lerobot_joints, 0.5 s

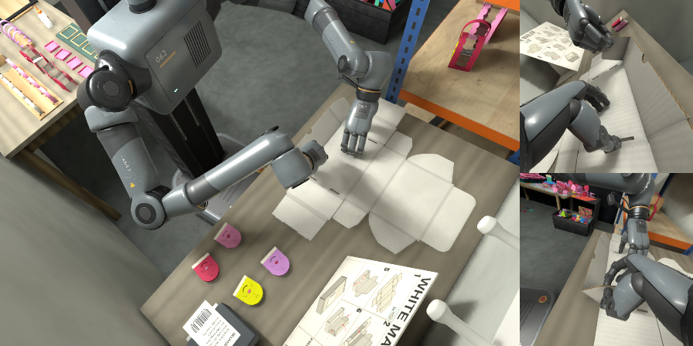R joints 38 36 -34 107 82 -84 -9, 483 -27 67, -35 4 -93, 29 95 -7, 0, tips 19 42 105, 25 57 108, 6 45 63, -14 43 56. L joints 35 51 -37 102 84 -67 -38, 560 135 18, 1 -1 -100, -21 98 -1, 63, tips 16 -6 123, 27 -86 124, 6 -84 124, -16 -80 121. Torso joints 552. Base. Camera 741 -409 869, -37 32 -87, 82 55 -15
{"right_j1.pos": 37.6, "right_j2.pos": 35.9, "right_j3.pos": -33.7, "right_j4.pos": 107.0, "right_j5.pos": 81.8, "right_j6.pos": -84.4, "right_j7.pos": -8.8, "right_grip.pos": 0, "right_thumb_x.pos": 18.5, "right_thumb_y.pos": 41.6, "right_thumb_z.pos": 105.3, "right_index_x.pos": 24.9, "right_index_y.pos": 56.7, "right_index_z.pos": 107.7, "right_middle_x.pos": 5.6, "right_middle_y.pos": 45.0, "right_middle_z.pos": 63.4, "right_ring_x.pos": -13.5, "right_ring_y.pos": 42.6, "right_ring_z.pos": 56.1, "left_j1.pos": 35.3, "left_j2.pos": 50.6, "left_j3.pos": -36.8, "left_j4.pos": 102.1, "left_j5.pos": 83.6, "left_j6.pos": -66.9, "left_j7.pos": -37.9, "left_grip.pos": 65, "left_thumb_x.pos": 16.3, "left_thumb_y.pos": -6.0, "left_thumb_z.pos": 123.0, "left_index_x.pos": 27.2, "left_index_y.pos": -86.3, "left_index_z.pos": 124.3, "left_middle_x.pos": 5.6, "left_middle_y.pos": -84.3, "left_middle_z.pos": 123.9, "left_ring_x.pos": -15.5, "left_ring_y.pos": -80.0, "left_ring_z.pos": 121.1, "t1.pos": 552.1, "forward.pos": 0.0, "left.pos": 0.0, "turn_left.pos": 0.0}

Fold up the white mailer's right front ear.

{"right_j1.pos": 37.7, "right_j2.pos": 35.6, "right_j3.pos": -33.8, "right_j4.pos": 106.2, "right_j5.pos": 81.8, "right_j6.pos": -84.3, "right_j7.pos": -9.0, "right_grip.pos": 11, "right_thumb_x.pos": 17.4, "right_thumb_y.pos": 25.6, "right_thumb_z.pos": 107.4, "right_index_x.pos": 26.1, "right_index_y.pos": 70.2, "right_index_z.pos": 108.8, "right_middle_x.pos": 5.6, "right_middle_y.pos": 44.0, "right_middle_z.pos": 68.4, "right_ring_x.pos": -13.5, "right_ring_y.pos": 41.6, "right_ring_z.pos": 61.1, "left_j1.pos": 35.0, "left_j2.pos": 50.1, "left_j3.pos": -37.4, "left_j4.pos": 101.1, "left_j5.pos": 83.5, "left_j6.pos": -66.8, "left_j7.pos": -38.8, "left_grip.pos": 64, "left_thumb_x.pos": 17.2, "left_thumb_y.pos": -6.9, "left_thumb_z.pos": 123.4, "left_index_x.pos": 27.2, "left_index_y.pos": -85.3, "left_index_z.pos": 124.5, "left_middle_x.pos": 5.6, "left_middle_y.pos": -84.3, "left_middle_z.pos": 124.4, "left_ring_x.pos": -15.3, "left_ring_y.pos": -79.8, "left_ring_z.pos": 121.1, "t1.pos": 551.4, "forward.pos": 0.0, "left.pos": 0.0, "turn_left.pos": 0.0}
